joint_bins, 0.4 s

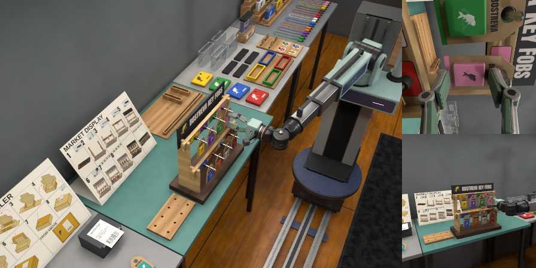R joints 15 83 117 117 -91 -79 7, 705 -401 1031, -5 -100 -1, 0 -1 100, 51. Torso joints 626. Base. Camera 1893 95 2148, -64 -35 -68, -48 88 0

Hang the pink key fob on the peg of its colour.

125 128 127 127 128 125 128 136 128 128 128 128
